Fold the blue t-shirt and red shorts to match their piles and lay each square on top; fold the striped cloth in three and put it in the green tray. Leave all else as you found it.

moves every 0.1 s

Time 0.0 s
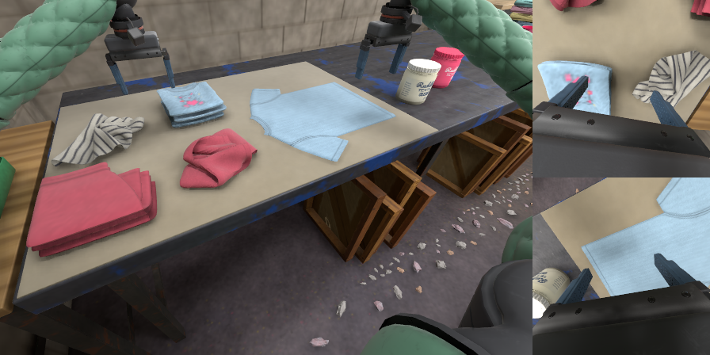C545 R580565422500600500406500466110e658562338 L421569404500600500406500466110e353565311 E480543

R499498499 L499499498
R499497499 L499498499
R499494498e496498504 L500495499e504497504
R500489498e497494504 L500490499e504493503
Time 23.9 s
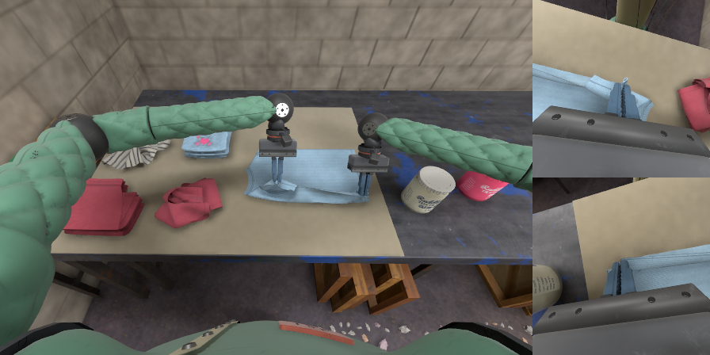C553 R580663357499583445400500501004e670589300 L508649361500583445400500501004e389595349 E500552

R499499508491500500500 L500504517491500500500
R499501508492500499500 L499508517492500500500
R499502507493500499500 L499512517493500500500
R499503506493500500500e486505517 L499515516493500500500e519508504
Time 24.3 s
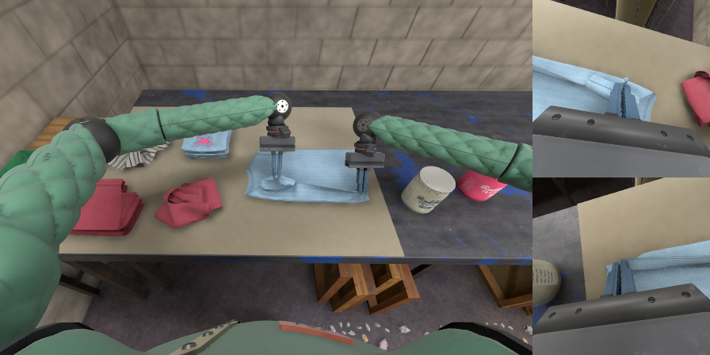C553 R580664360500576435400500501004e665592305 L508653368500576435400500500004e393598350 E500552

R499504505493500500500e487501518 L500516514493500500500
R499504505493500500500e486500519 L499516513493500500500
R499504504493500500500e486500518 L499516510494500500500
R499503504494500500500e486500517 L499514509494500500500
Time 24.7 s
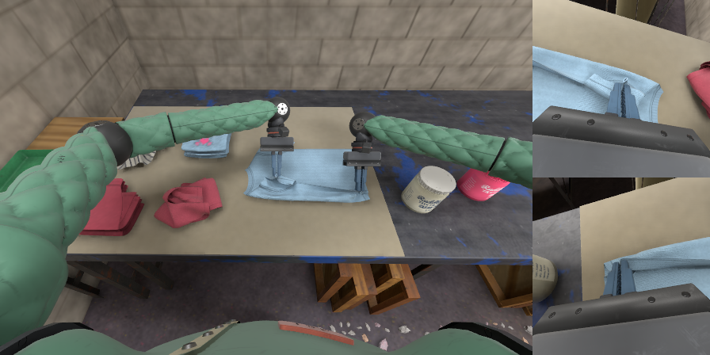C553 R580666362499570429400500501004e662590311 L508659373500570429400500500004e399601350 E500552

R500503503495500500500e487500516 L499514507495500500500
R499503502495500500500e487499516 L499514505495500500500e519502505
R499503502495500500500e487499516 L499513504495500500500e519494508
R499503501496500500500e488499514 L499510504496500500500e518496507
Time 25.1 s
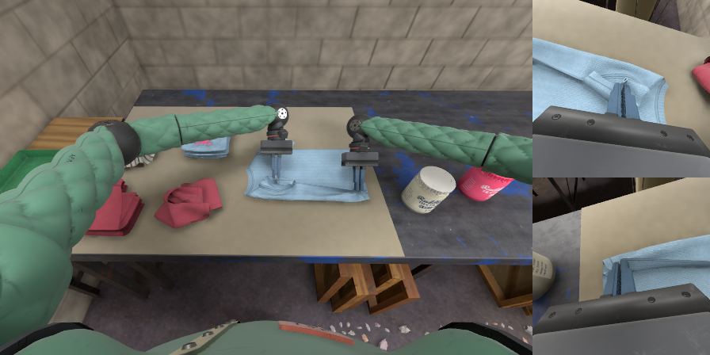C553 R580668364499564423400500501004e659589315 L508666376500563423400500500004e404601352 E500552

R500502500497500500500e489499513 L499510502497500500500
R499500500 L500505501
hold
L499499499
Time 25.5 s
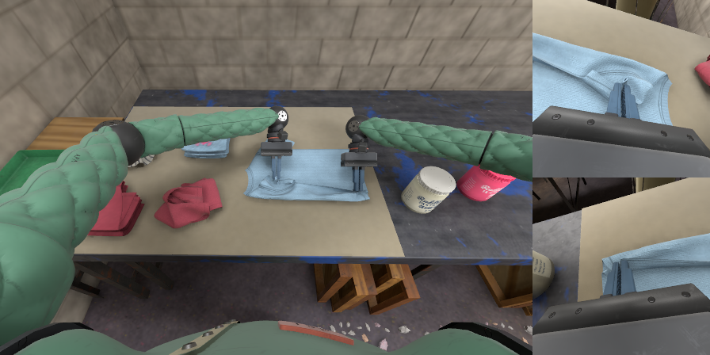C553 R580669364499562422400500501004e657588317 L509668376500562421400500500004e406602352 E500552

hold
hold
R499498502e492501509 L499498501
R499498505e490496513 L499498503
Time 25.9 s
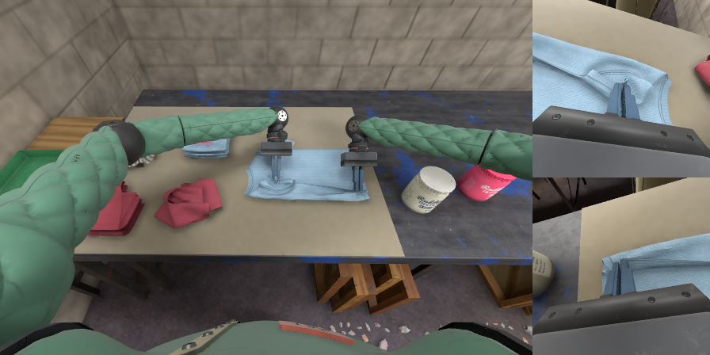C553 R580669365499562422400500501004e657587317 L508668377500562421400500500004e406602352 E500552

R499497507e489494515 L499497504
R500497507500500500539e489494514 L499497504500500500538
hold
hold
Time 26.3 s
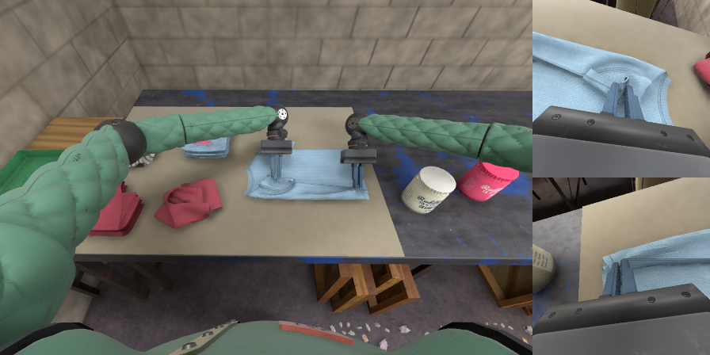C553 R580669367499562421400500501016e656584320 L509668379500562421400500500023e407601352 E500552

hold
R499498499
hold
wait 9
L499499499
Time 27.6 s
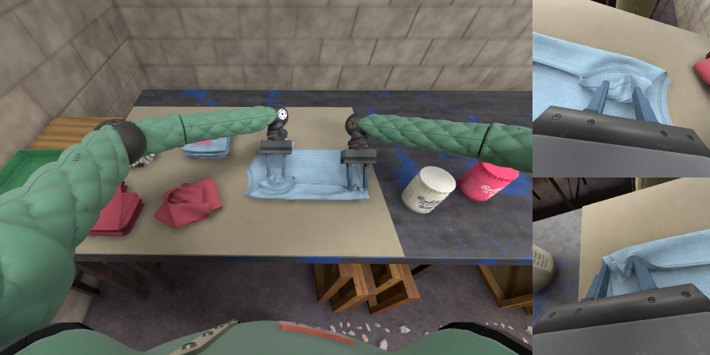C553 R580668367499562421400500501043e656584320 L508668379500562421400500500042e407601352 E500552

R499499503502500499500 L498502500502500500500
R499499507504500499500 L497505501504500500500
R499499509504500500500 L497505503505500500500
R499499507504500500500 L499502505504500500500
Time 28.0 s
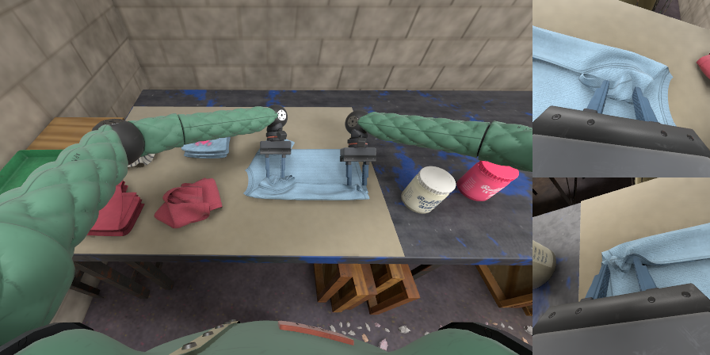C553 R580669370499565424400500501043e655584321 L508670380500566424400500500042e406601352 E500552

R499498507504500500500 L500500508504500499500
R499498506504500500500 L500499510504500500500
R499498506504500500500 L499499513504500500500
R499498506504500500500 L499499514504500500500
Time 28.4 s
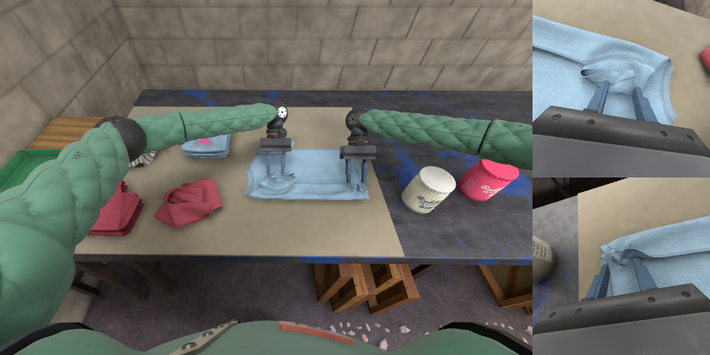C553 R580669373499569428400500501043e655583321 L508670385500569428400500500042e407600353 E500552

R499497506504500500500 L499499516504500500500
R499497506504500500500 L499499517504500500500
R500498507505500500500 L499499517505500500500
R500498508505500500500 L499498516505501500500
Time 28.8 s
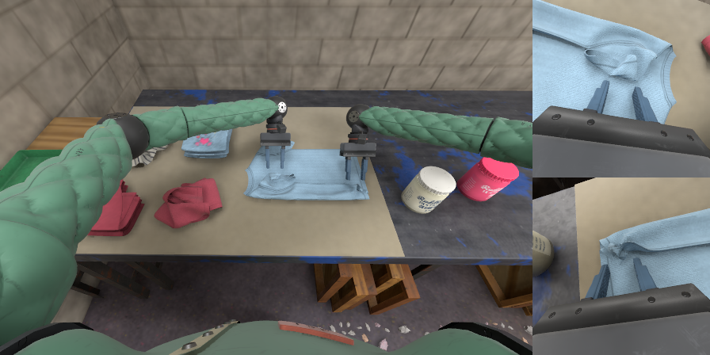C553 R580669376499574432400500501043e656582321 L508671392499574432400500500042e410598354 E500552

R499497509505500499500 L500498516505501500500
R499497510505500499500 L500498516505500499500e514494505
R499497511505500500500 L499498516506500499500
R499497511505500500500 L498498516506500500500
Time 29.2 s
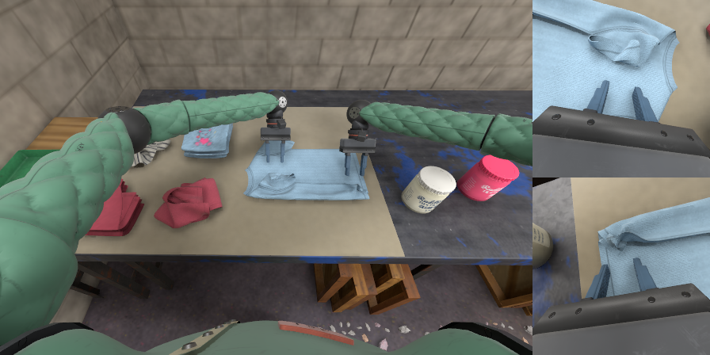C553 R580668381499578437400500501043e655581321 L508670399500578438400500501042e412595356 E500552

R499496512505500500500e492498509 L499498515505500500500
R499495512506500500500 L499497515505500500500
R499494512506500500500 L500496514506500500500
R500494511506500500500 L500495512506500500500
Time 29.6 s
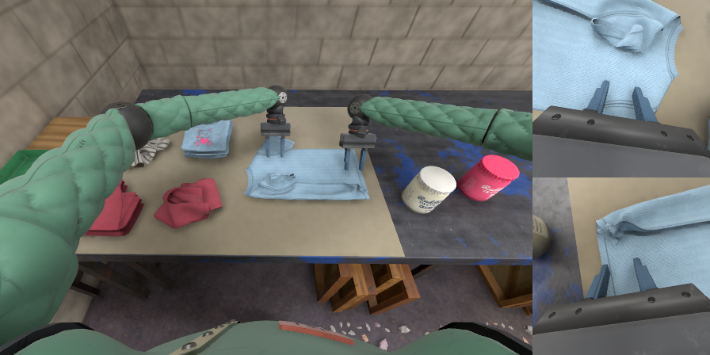C553 R580666386499583444400500501043e655579322 L508669405499583444400500501042e413593357 E500552

R500493510506500500500 L499494510506500500500
R501492510506500500500 L499492509506500500500
R501491510506500500500 L499490509506500500500
R501491510506500499500 L499488508506500500500
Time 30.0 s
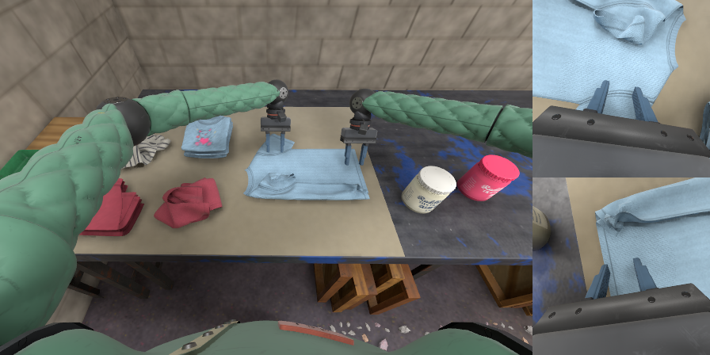C553 R581664391499587451400500501043e656577322 L508667410499587450400500501042e413590358 E500552

R501490509505500499500 L499488507505500500500
R501490508504500500500 L499488506505500500500
R502490508505500500500 L499488506505500500500
R502491507504500500500 L499488505504500499500e506493503
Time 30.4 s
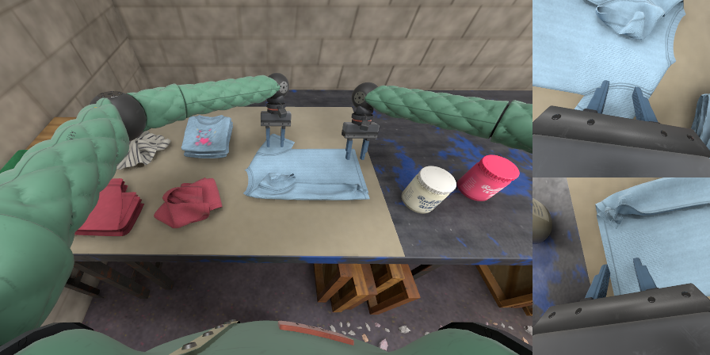C553 R582660394500590457400500501043e657575321 L508662413499590457400500501042e411586358 E500552

R501493504503500500500
L499496500501500500500
hold
hold
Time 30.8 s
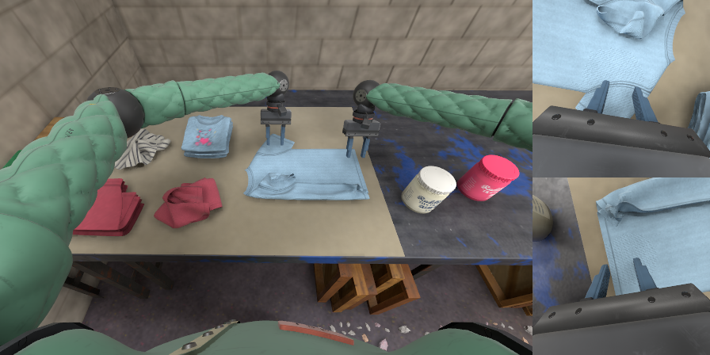C553 R582660395500591458400500501043e657575321 L508661413499591458400500501042e411584359 E500552

R498499492502502499497 L499498489503500500497
R497498485505504499495 L498497477505500500495
R497497479508506499500 L497497467508500500500
R496497475510507498500e514498484 L497496462509500499496
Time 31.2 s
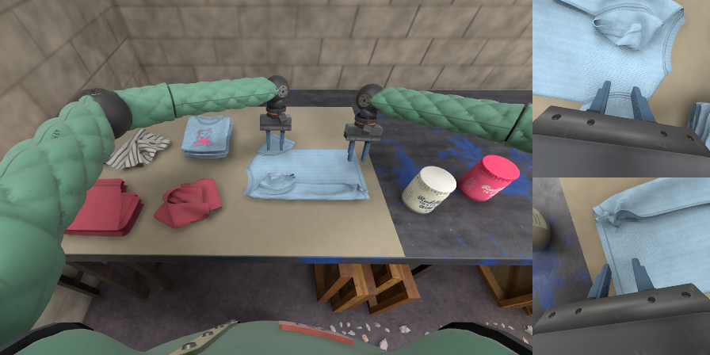C553 R581660389499594466400501507038e661574316 L508661403499594466400500501033e403584357 E500552

R495498472511509498496e515497482 L497497458511500499500
R494499471512510498492e516498480 L497498457512500500496
R494500469513511498500 L498499456513500500500
R493499468514511498495 L498499458513500500496e482497494
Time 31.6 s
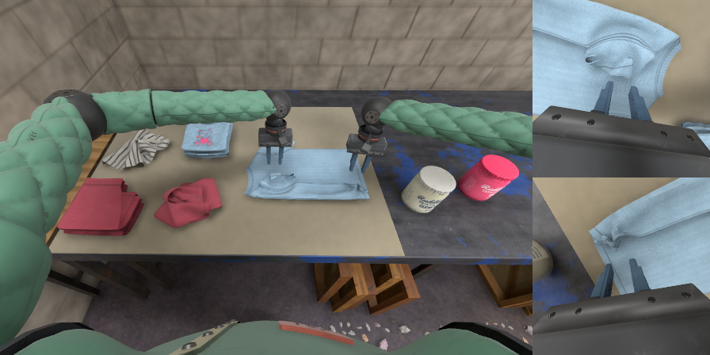C553 R579660378498599483402502522025e670572307 L507660387500599483400500501025e391583354 E500552

R493498468514511498500 L498498460514500499500e486496495
R492499468513511498500 L498499461513500500500
R491503469509513498500 L498503464509500500500
R491509471505515499500 L499508470505500500500
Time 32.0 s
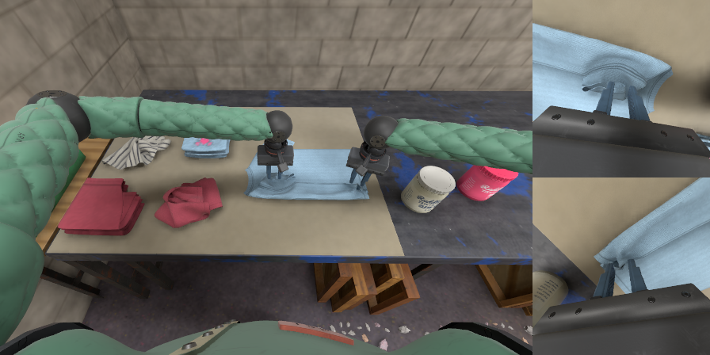C553 R576661366500600499408500539025e676572297 L507661372500600499400500501025e385582352 E500552

R492516479502514499500 L499515479
R494520486500511500500 L499519486
R496523492500506500500 L499523492e505512499
R498522496 L499521497
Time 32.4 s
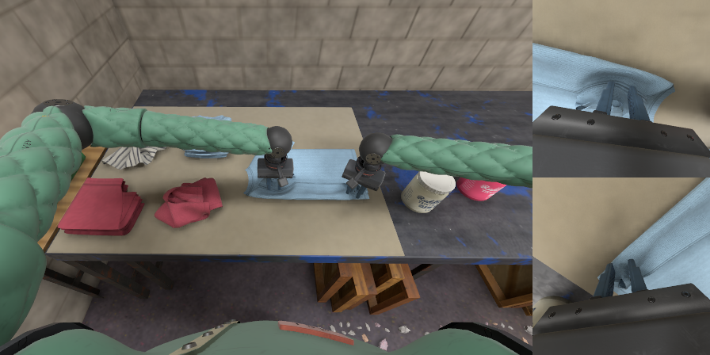C553 R574670360500600500414500551025e676576296 L507670367500600500400500501025e385586350 E500552

R500513500 L500512502
R502503503500500500497 L499504506
R503498504500500500509e498497505 L499499509500500500497
R503498505 L499499510500500500496
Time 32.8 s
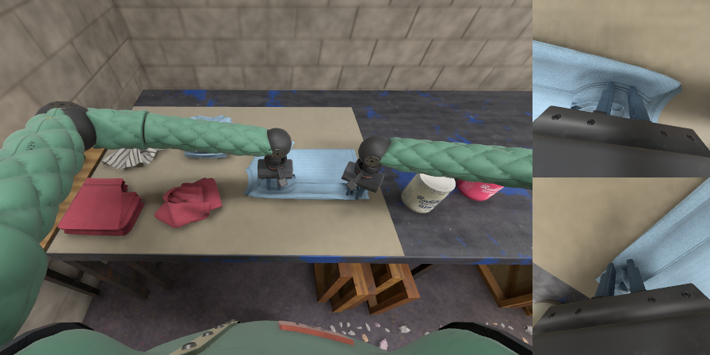C553 R575672362500600500414500551022e676577296 L507672370500600500400500501021e386588351 E500552

R503498506 L499498512501500499509
R504499506 L499498512
R504498506 L499498512500500500500
R504498506 L500499512
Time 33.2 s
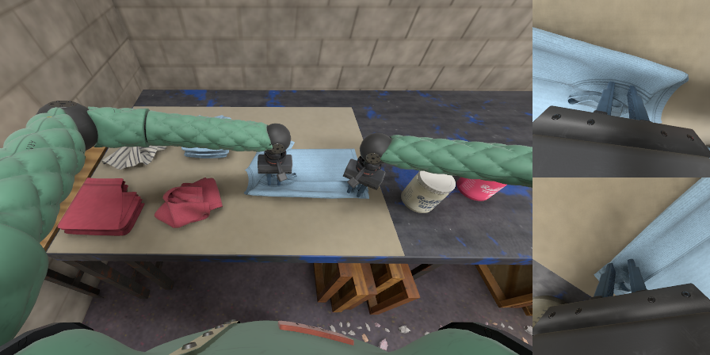C553 R577672365500600500414500551024e676577296 L507672376500600500400500501024e386587351 E500552

R505498507 L500499513
R505499507 L499499513
R505498507 L499498514
R504498508 L499499514e508498504
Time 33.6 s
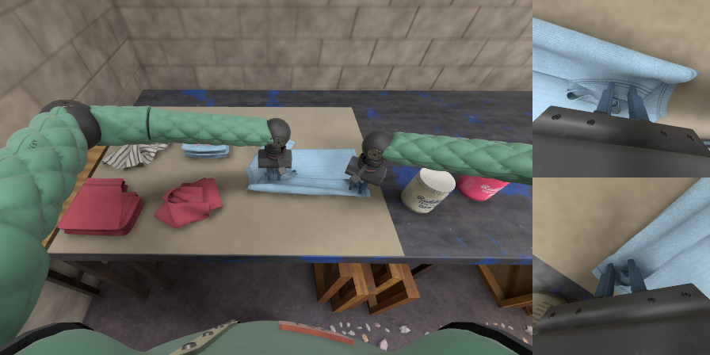C553 R580672368500600500414500551024e676576296 L507672381500600500400500501024e387587351 E500552

R505499508 L499499514
R505499508 L499499514
R506499508 L500498514
R506498508 L500498515
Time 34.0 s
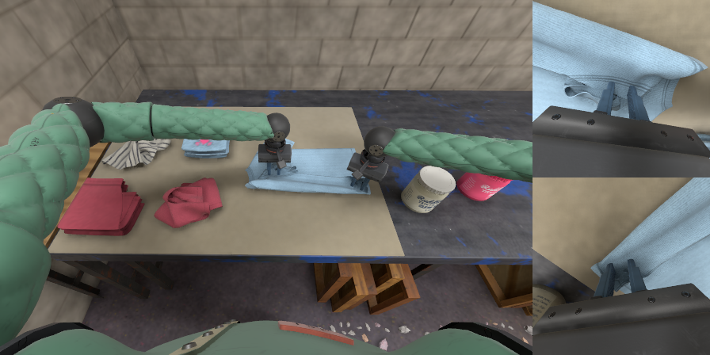C553 R582672372500600500414500551024e676576297 L507672388500600500400500501024e389586352 E500552

R507499508 L499499516
R508499509 L499499518
R508499509 L499499518
R508498510 L499498517
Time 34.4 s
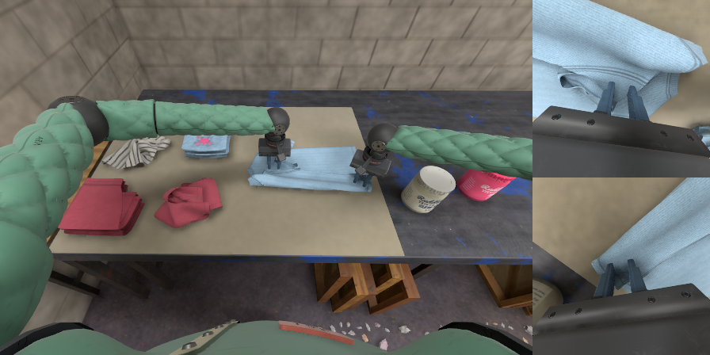C553 R585672376500600500414500551024e676576297 L507672395500600500400500501024e391586353 E500552

R507498509 L499498515e510499504
R506498509 L499498515
R504499508 L499499513
R502498508499499500500 L499499510
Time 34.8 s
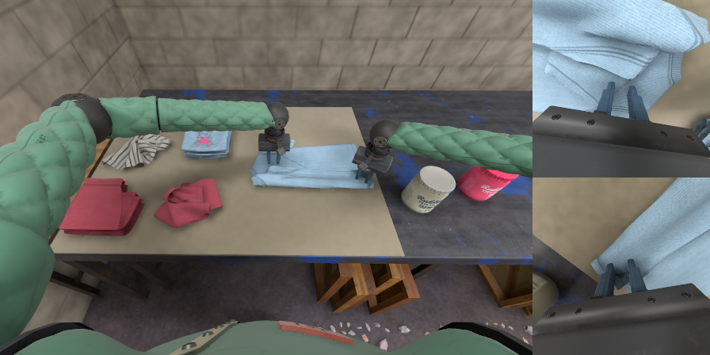C553 R588672380500600500414500550024e675576297 L507672401500600500400500501024e393585354 E500552

R501497508497497500500 L500497508497500500500
R501495507495495500500 L499495508495499500500
R500493507494493501500e490498517 L500493507493500500500
R500491507494493501500 L499492506493500500500
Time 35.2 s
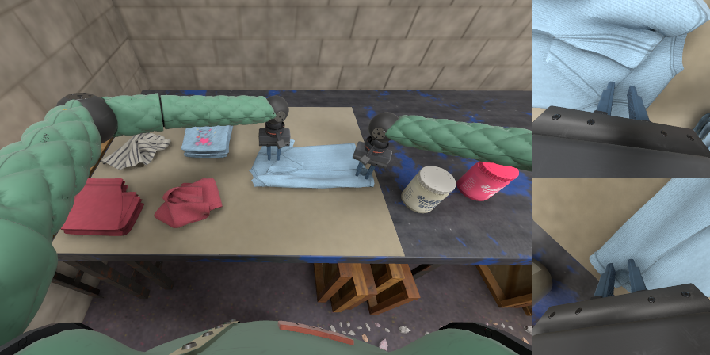C553 R588671383499600493410502543024e673575300 L507671404500600492400500501024e396585355 E500552

R499488506494494501500 L499490504494500500500
R500488505493494500500 L499488504494500500500
R500486505494494500500 L499487503494500500500
R499486505494494501500 L500488503494500500500
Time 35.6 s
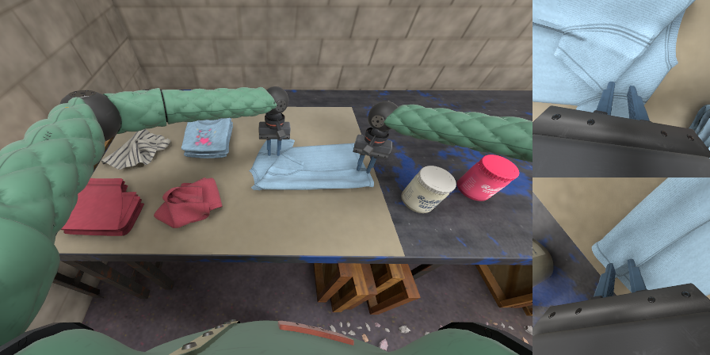C553 R589667385499599484407505536024e671573304 L507667406500599484400500501024e398584356 E500552

R499485505494494501500 L499488502494500500500e512498504
R499485505495494501500 L499487502495500500500e512497504
R499485504495495500500 L499487501495500500500e511499503
R499486503495496500500 L499488500496500500500e511501503
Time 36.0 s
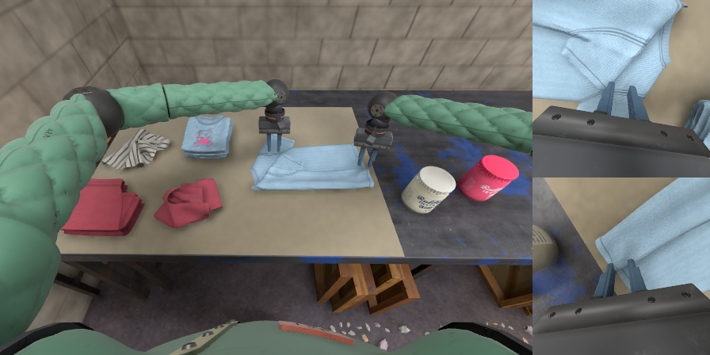C553 R589661387500597476404507527024e669572308 L507662407500597476400500501024e400582357 E500552

R499491502497497500500 L499492499497500500500e509502502
hold
hold
R499499498500502500500 L500499499501503499500
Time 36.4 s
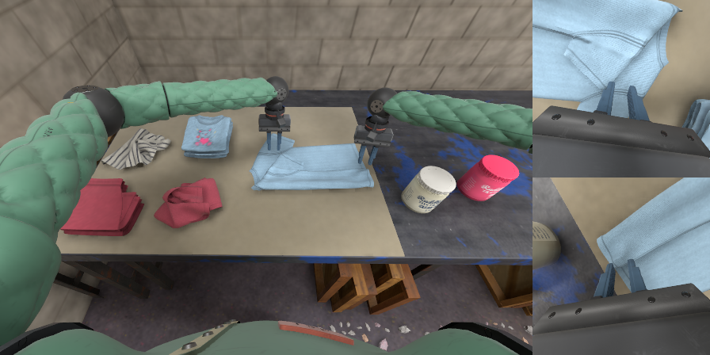C553 R589660388500597474404507526024e668572309 L507661407500597474400500501024e400582357 E500552

R499499499501503499500 L501499499501505499500
R499499499501504499500 L501499499500507499500
R499499499501505499500 L501499499500508499500
R500499499501506499500 L501499499501510499500
